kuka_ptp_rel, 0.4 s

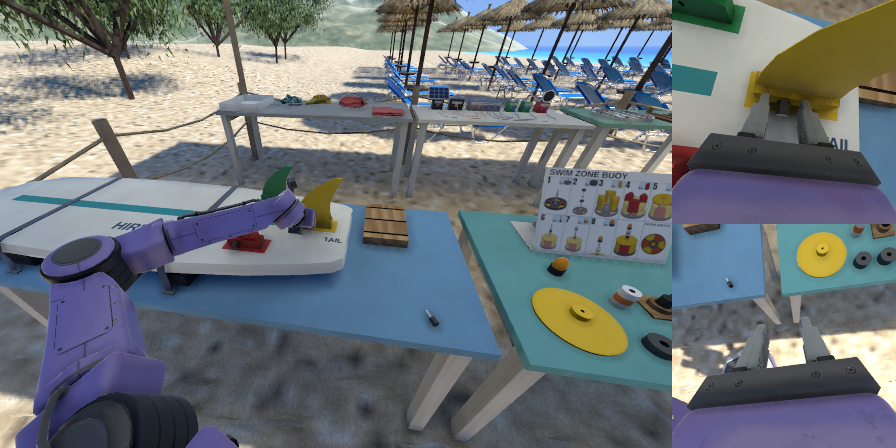R joints 132 99 89 132 73 102 -19, 402 -324 295, 58 27 -77, 42 -91 0, 45. L joints 109 77 71 107 34 73 42, 606 437 142, 67 26 -70, 37 -93 0, 40. Torso joints 597. Base. Head 30 36. Camera 125 44 588, 69 41 -59, 51 -86 0

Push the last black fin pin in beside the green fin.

R: PTP_REL {A1 -0.04, A2 0.03, A3 -0.05, A4 -0.07, A5 0.01, A6 -0.05, A7 -0.07}
L: PTP_REL {A1 4.25, A2 -0.42, A3 0.76, A4 8.27, A5 -3.31, A6 11.69, A7 1.77}
